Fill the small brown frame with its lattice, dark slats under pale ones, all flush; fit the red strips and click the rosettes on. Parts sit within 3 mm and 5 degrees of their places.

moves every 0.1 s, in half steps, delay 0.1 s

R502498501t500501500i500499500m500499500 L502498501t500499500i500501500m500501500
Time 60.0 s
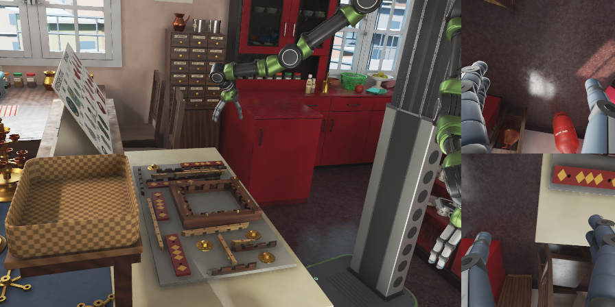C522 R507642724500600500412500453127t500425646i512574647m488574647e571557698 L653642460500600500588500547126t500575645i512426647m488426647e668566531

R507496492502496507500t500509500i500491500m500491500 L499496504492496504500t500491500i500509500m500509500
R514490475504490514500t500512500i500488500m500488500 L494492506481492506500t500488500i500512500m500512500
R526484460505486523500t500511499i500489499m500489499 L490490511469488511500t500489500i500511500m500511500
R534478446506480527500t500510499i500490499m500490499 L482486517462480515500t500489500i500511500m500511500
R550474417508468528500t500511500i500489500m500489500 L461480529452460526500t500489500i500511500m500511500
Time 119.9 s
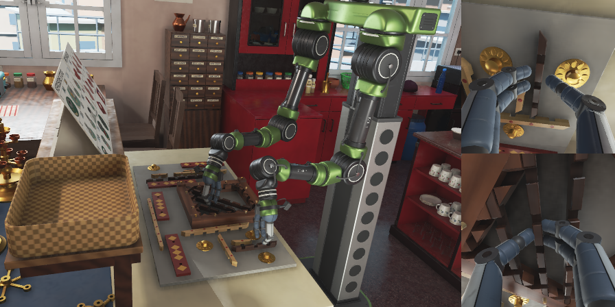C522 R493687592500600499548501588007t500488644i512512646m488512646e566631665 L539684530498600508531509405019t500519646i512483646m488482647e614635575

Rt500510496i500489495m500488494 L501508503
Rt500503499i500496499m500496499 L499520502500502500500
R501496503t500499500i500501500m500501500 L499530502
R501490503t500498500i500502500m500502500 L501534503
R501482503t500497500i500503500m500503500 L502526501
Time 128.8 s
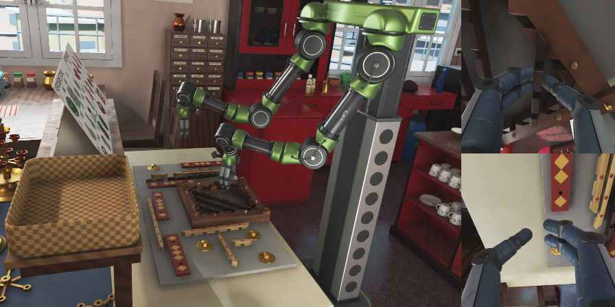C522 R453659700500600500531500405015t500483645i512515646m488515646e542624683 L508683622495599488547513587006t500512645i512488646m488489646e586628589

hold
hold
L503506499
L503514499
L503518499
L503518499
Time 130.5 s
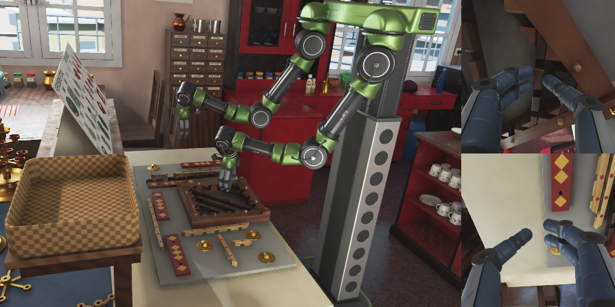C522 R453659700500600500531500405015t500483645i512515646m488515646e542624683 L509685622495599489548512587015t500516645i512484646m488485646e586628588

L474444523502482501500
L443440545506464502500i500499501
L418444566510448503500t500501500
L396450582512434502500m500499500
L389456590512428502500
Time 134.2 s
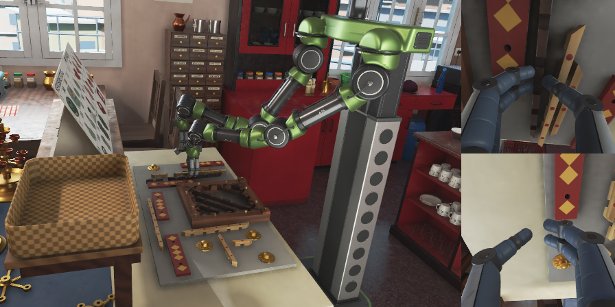C522 R453674700500600500531500405015t500483645i512515646m488515646e542638683 L469689654500600500463500593010t500514644i512487646m488486645e554616606

Lt500503501
hold
hold
Lt500497500i500504500m500503500
Lt500496500i500505500m500504500
Lt500496500i500505500m500504500
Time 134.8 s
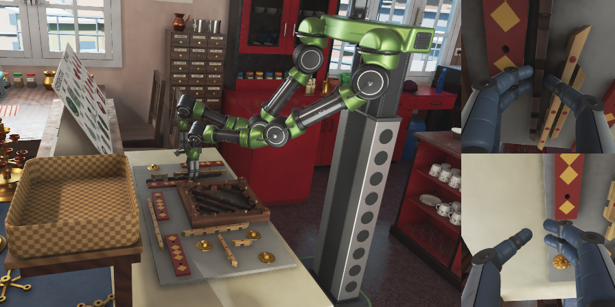C522 R453674700500600500531500405015t500483645i512515646m488515646e542638683 L469690654500600500463500593011t500515645i512487647m488486646e554616606

Lt500498500i500505500m500504500
Lt500497499i500503499m500502499
L505494497500502500500t500490496i500508497m500507497
L509468492500514500500t500483492i500512494m500512495
L516438484500534500500t500482491i500514493m500513494
L526414473502564501500t500482491i500515493m500514494
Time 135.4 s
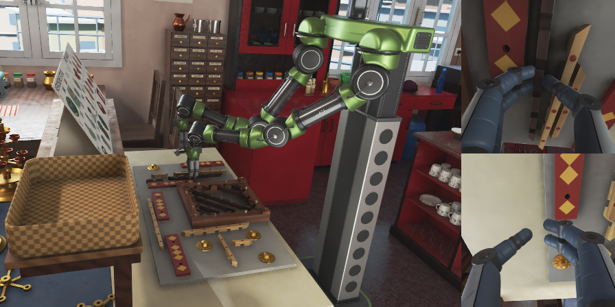C522 R453674700500600500531500405015t500483645i512515646m488515646e542638683 L469686653500600500469500595006t500512644i512489646m488488646e555617605

L538404460503590503500t500483492
L546404454505606518500
L547408452509610537500
L548422455510602560500
L545432458511592577500
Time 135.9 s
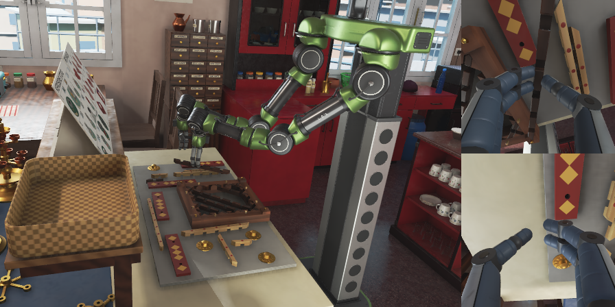C522 R453674700501600500531500405015t500483645i512515646m488515646e542638683 L477667645483598508537499593006t500512644i512489646m488488646e561626598

L547446460506584586500
L547456460498580590500
L545470458482580587500
L546480454466580584500
L546492454449582574500
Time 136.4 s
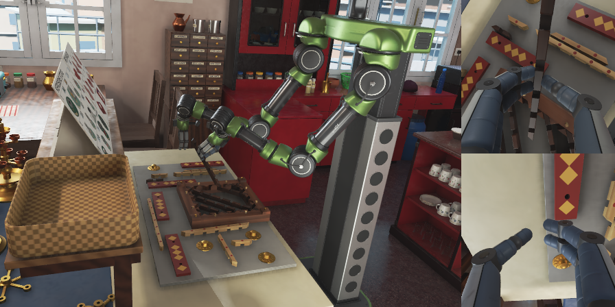C522 R453674700500600500531500405015t500483645i512515646m488515646e542638683 L484659638442577527572533562006t500512644i512489646m488488646e583641589

L549502453437580566500
L549510453425580556500
L550512451419578549500
L550512451412576543500
L550512451410576538500
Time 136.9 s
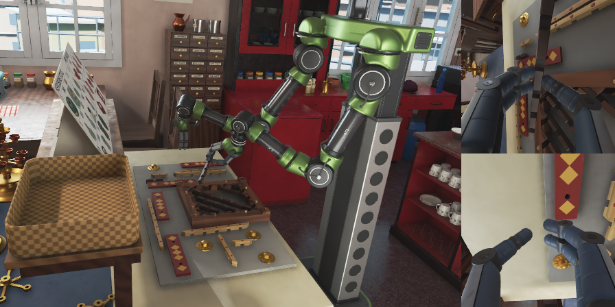C522 R453674700500600500531500405015t500483645i512515646m488515646e542638683 L494660627428562533560578483006t500512644i512489646m488488646e598647586

L548514448408576531500
L548514448407576522500
L546512450408580512500
L545512452410582500500
L542516455415584485500
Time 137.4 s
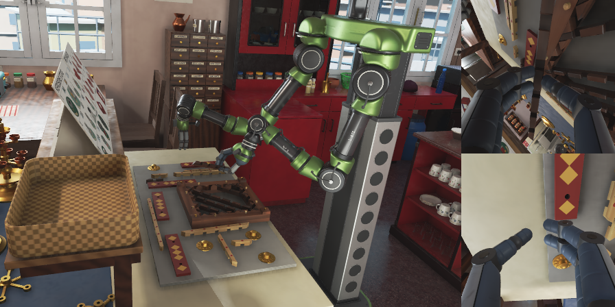C522 R453674700500600500531500405015t500483645i512515646m488515646e542638683 L503662618435570529522555420006t500512644i512489646m488488646e608649584

L538522455419584470500t500484493m500515493
L531534462433578449500
L523542469446568434500
L518548476460558430500
L515546480470550438500
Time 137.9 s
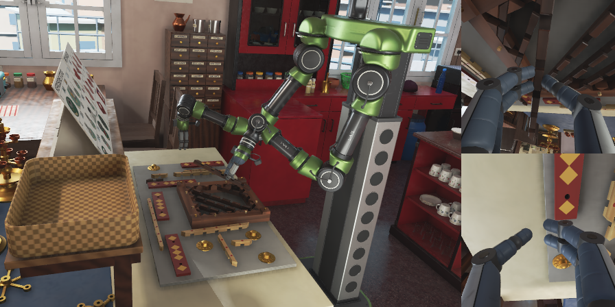C522 R453674700500600500531500405015t500483645i512515646m488515646e542638683 L510669610474595516478510403006t500512644i512489646m488489646e600647587

L517546480481544454500
L516542482488538471500
L513530487496526486500
hold
hold
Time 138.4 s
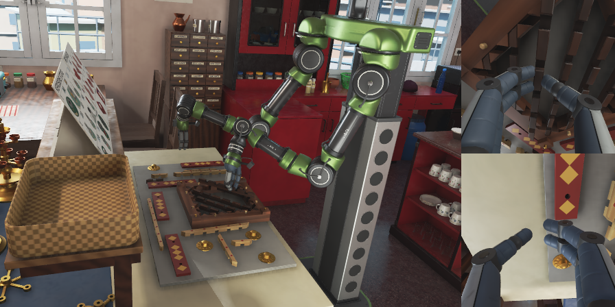C522 R453674700500600500531500405015t500483645i512515646m488515646e542638683 L513678606504600507453508412006t500512644i512489646m488489646e596646588

hold
hold
L503506499499498502500
L502514501499498504500
L502518501
L502518501
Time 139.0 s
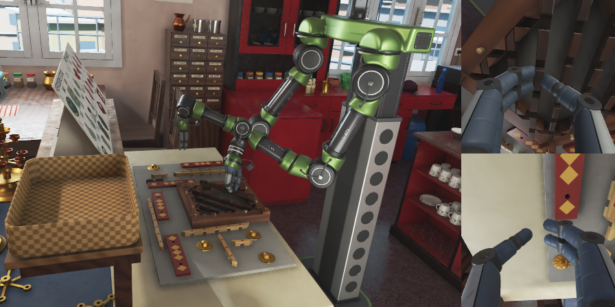C522 R453674700500600500531500405015t500483645i512515646m488515646e542638683 L513680606503600506454507412006t500512644i512489646m488489646e597646588

L503516499
L503514499
L503508499
hold
hold
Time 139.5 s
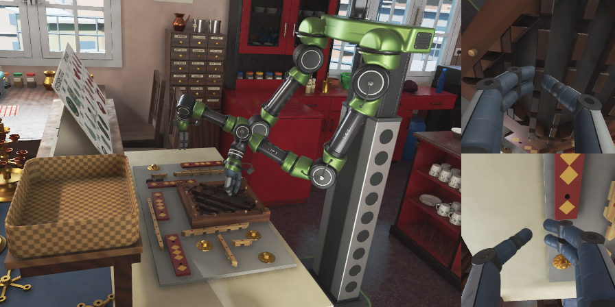C522 R453674700500600500531500405015t500483645i512515646m488515646e542638683 L513683606502600506454507412006t500512644i512489646m488489646e598647587

hold
L503506499
L503514499
L503518499
L503518499
L503512499
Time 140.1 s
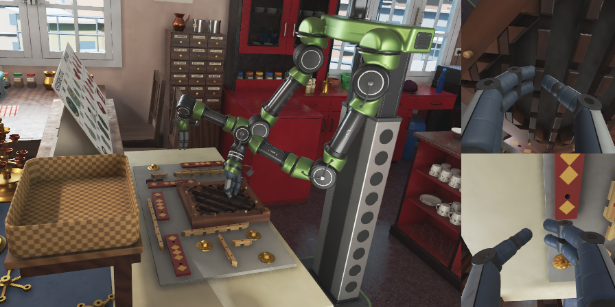C522 R453674700500600500531500405015t500483645i512515646m488515646e542638683 L513686606502600506454507412006t500512644i512489646m488489646e599647587

hold
hold
hold
R495484475 Lt500492497i500508497m500508497
R486474445498500499500 L503500499499500502500t500499500i500501500m500501500
R473480401496498499500 L503496499t500501500i500498500m500498500
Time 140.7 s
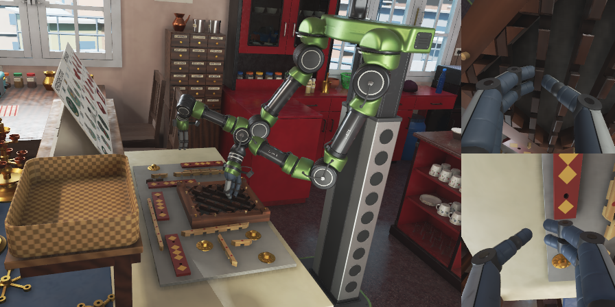C522 R451672695501600500531499405015t500483645i512515646m488515646e541638682 L513686606502600506454506412008t500513645i512488647m488488646e599647587

R463500368494498498500 L503492499500500500500t500502500i500497500m500497500
R456518345494498500500 L501484498t500503500i500497500m500497500
R454528338494500500500 L501474496
R456532338492500499500 L506460477500506500500i500497500m500498500
R457534347492502498500 L509450452499512502500t500502500m500498500
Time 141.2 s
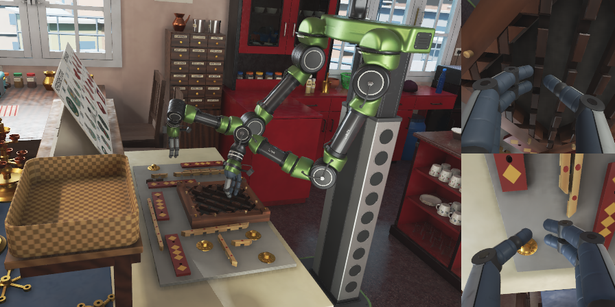C522 R443676667502600496532496405015t500483645i512515646m488515646e531631671 L513683605502600506453507412015t500516645i512484647m488484646e598647587

R462532364 L514452425499520502500
R469532383494502500500 L516464411497524503500t500502500i500499500
R477530408496502501500 L515476415497524503500m500499500
R484526432496502501500 L512484430497518503500
R491516461 L508490456497512501500
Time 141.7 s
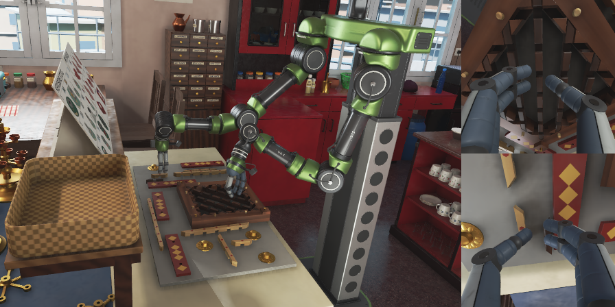C522 R436683644503600492530492405015t500483645i512515646m488515646e521619660 L516676589501600505441505420019t500519645i512483647m488483646e605648582

R497508482
hold
hold
hold
hold
hold
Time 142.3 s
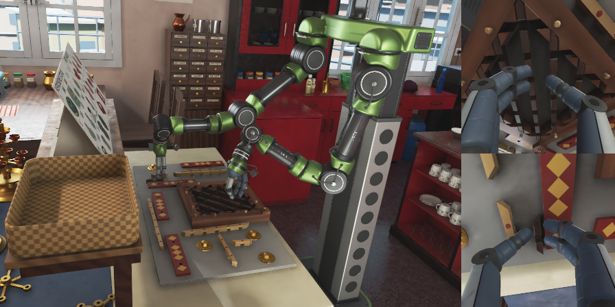C522 R435684641503600492530491405015t500483645i512515646m488515646e520617659 L516675587501600504438504421019t500519645i512483647m488482646e605649582

R501498503
hold
hold
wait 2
R503512499
R503528499500498500500
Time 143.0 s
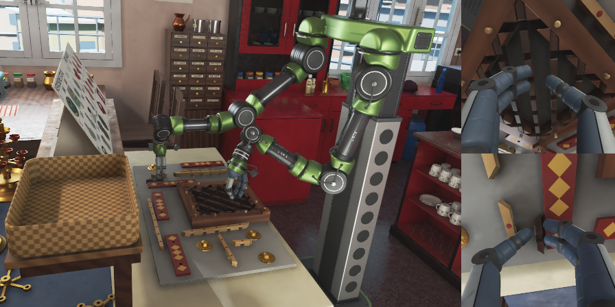C522 R435684641502600492530491405015t500483645i512515646m488515646e520617659 L516675587501600504438504421019t500519645i512483647m488482646e605649582

R503532499
R501524498
hold
R502504501
R502500507
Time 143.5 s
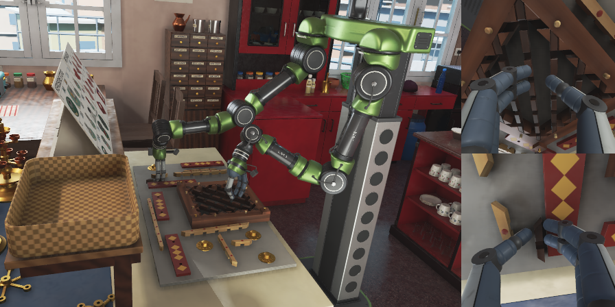C522 R435689641503600492531491405015t500483645i512515646m488515646e519615658 L516675587501600504438504421019t500519645i512483647m488482646e605649582

R500500513
hold
hold
R502500501
hold
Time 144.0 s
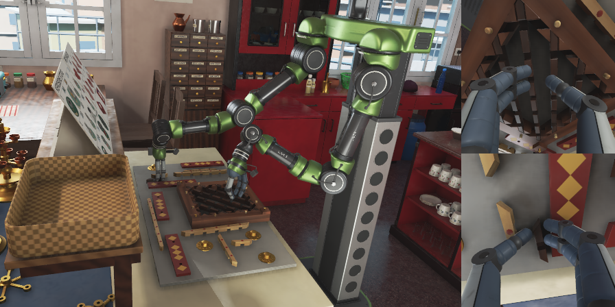C522 R435690643503600492531491405015t500483645i512516646m488515646e519616659 L516675587501600504438504421019t500519645i512483647m488482646e605649582

hold
R503498499
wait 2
Rt500505500i500496500m500496500
hold
Rt500505500i500495500m500496500
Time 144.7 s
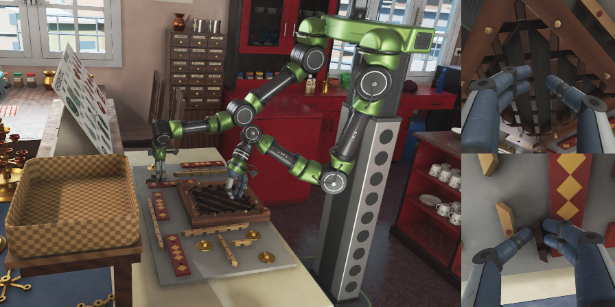C522 R435690642503600492531491405010t500486646i512514647m488513646e519615659 L516675587501600504438504421019t500519645i512483647m488482646e605649582

Rt500501500i500499500m500500501
Rt500507497i500495498m500495498
R504496501t500514493i500489495m500489495
R504486501t500519490i500486493m500485493
R504476501t500517491i500486494
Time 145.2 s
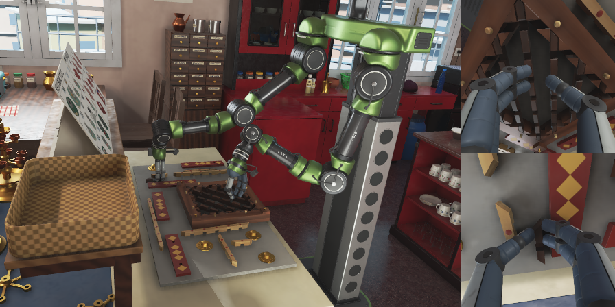C522 R435689643503600492531491405007t500489644i512512646m488512646e519616659 L516675587501600504439504421019t500519645i512483647m488482646e605649582

R504478501t500517492
Rm500485494
R503494499
hold
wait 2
R509478490503518499500 L507494465499508502500
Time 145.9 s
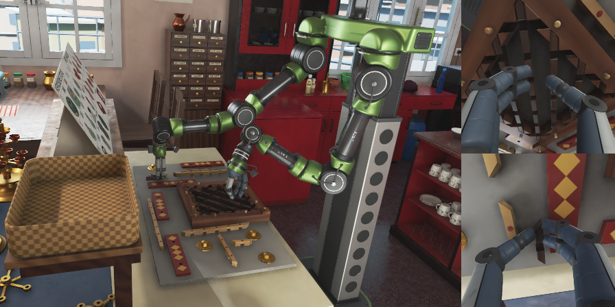C522 R435687642503600492531491405007t500489644i512512646m488512646e520616659 L516675587501600504438504421019t500519645i512483647m488482646e605649582

R518460476502538501500 L513490428499518502500
R530452459493562517500 L518486386497528503500
R541460450480578536500 L522484368497532503500
R548470448466586554500 L522488368495532503500
R550474449452588562500 L521492383495530503500
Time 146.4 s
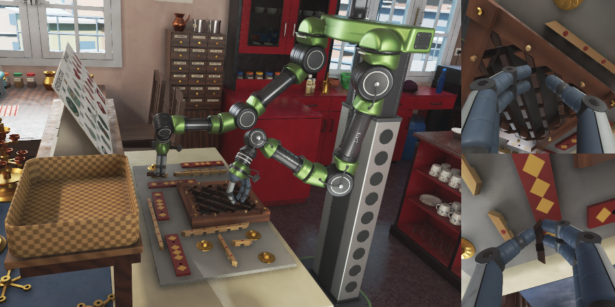C522 R440680635482597486492484402007t500489644i512512646m488512646e528625659 L519673566501600503426502433019t500519645i512483647m488482646e612649578

R551476445440590554500 L518500407495524503500
R553476441431592538500 L512504430496518501500
R553474435424596513500 L507506458
R552474431423596492500
R551474428422594475500 L502502494
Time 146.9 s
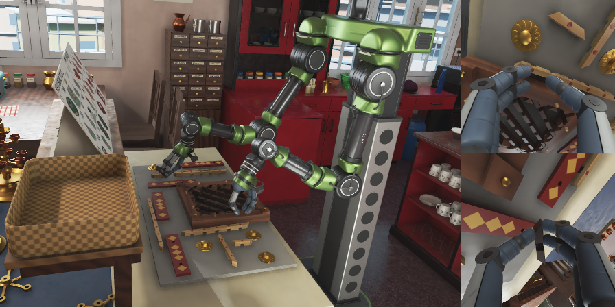C522 R448675623446579472449442436007t500489644i512512646m488512646e547638664 L521674552501600500418501443019t500519645i512483647m488482646e614650577

R551474426424592463500 L503500499499500502500
R551472426427592453500
R551474426433594447500 L502498501
R549484428445594438500
R546494429458594429500
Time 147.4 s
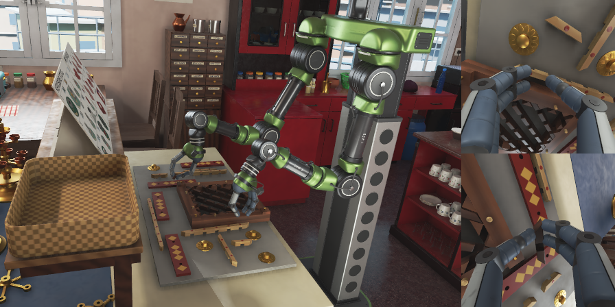C522 R459669607447579469415449516007t500489644i512512646m488512646e548639664 L521674552500600500418500443019t500519645i512483647m488482646e615650577

R539502431479592422500t500516493i500485494m500484493
R537506432497592417500
R536508436516592417500
R537508436527594423500
R541510433529600438500
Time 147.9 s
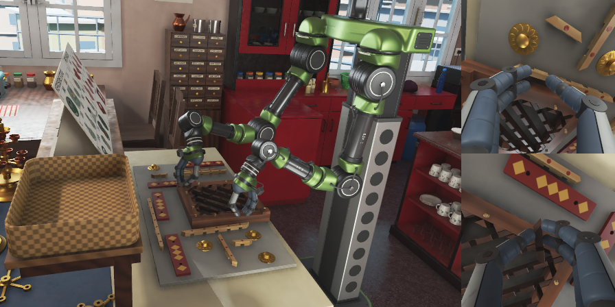C522 R467671594481598489433495574007t500488645i512512646m488512646e538631654 L521674552500600500418500443019t500519645i512483647m488482646e615650577

R546512431526610458500
R549514428519614479500
R550516430515614494500
R546516435509604505500
R541518444508590507500
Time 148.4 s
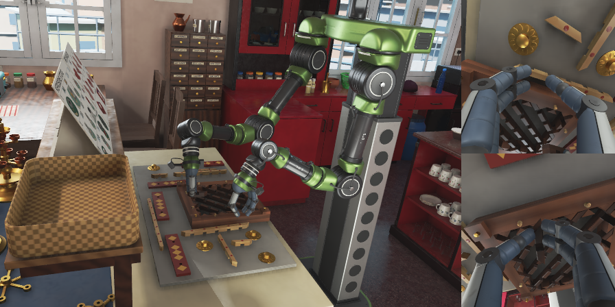C522 R478675578506599509510490599007t500488645i512512646m488512646e542629646 L521674552500600500418500443019t500519645i512483647m488482646e615650577

R531518455506572508500
R524520466504554506500
R515514480503534505500
hold
R504500499
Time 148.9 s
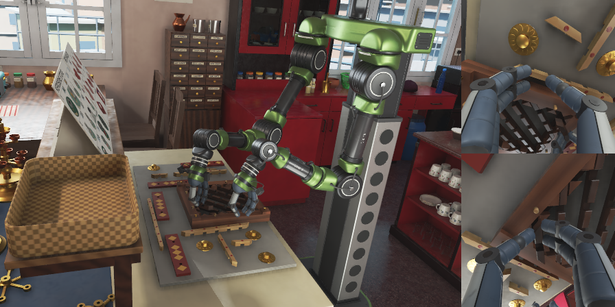C522 R482678571506599510546488588007t500488645i512512646m488512646e547631642 L521674552500600500418500443019t500519645i512483647m488482646e615650577

hold
hold
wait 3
L501498504
hold
hold
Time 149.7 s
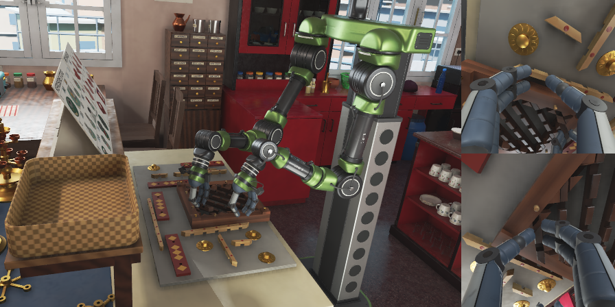C522 R482678571506599510547489588007t500488645i512512646m488512646e548631643 L521674552500600500418500443019t500519645i512483647m488482646e615650577

hold
hold
R501508503
R501516503500498500500
R501520503
R501518503
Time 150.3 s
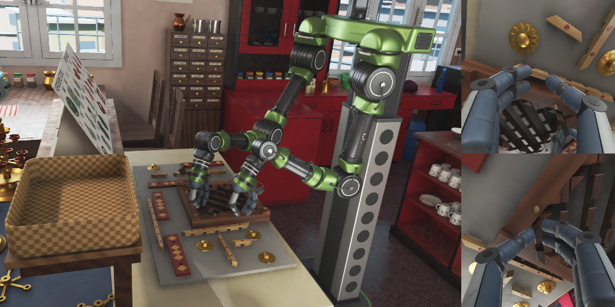C522 R482680571506599510546488588007t500488645i512512646m488512646e548631643 L521674552500600500418500443019t500519645i512483647m488482646e615650577

R501514503
R501510503
R501506503
hold
hold
